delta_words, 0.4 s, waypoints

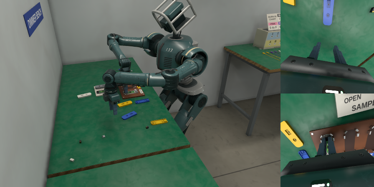R -118 726 1293, -2 100 0, -28 0 96, 8. L -165 668 972, 0 100 0, 48 0 -88, 43. Base. Camera 1560, -1 50 87, 100 2 0

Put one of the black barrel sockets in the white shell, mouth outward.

R left 1 down 2 tipaway 0 close 8 L right 0 B500500500
